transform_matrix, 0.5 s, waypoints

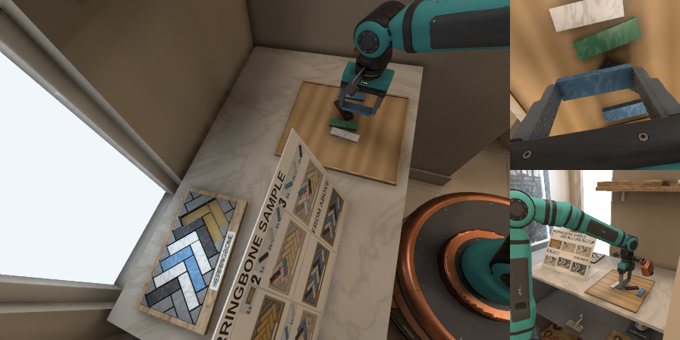R 517 -328 74, -1 -1 -100, 96 -27 0, 80. Base. Camera 623 198 649, 22 -43 -88, -97 -21 -14
matrix: 0.267 0.964 -0.006 0.517 0.964 -0.267 -0.005 -0.328 -0.006 -0.004 -1.000 0.074; gripper: 0.080
base: 0.000 0.000 0.000

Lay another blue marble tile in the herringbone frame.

matrix: 0.507 0.862 -0.004 0.690 0.862 -0.506 0.003 -0.218 0.001 -0.005 -1.000 0.071; gripper: 0.070
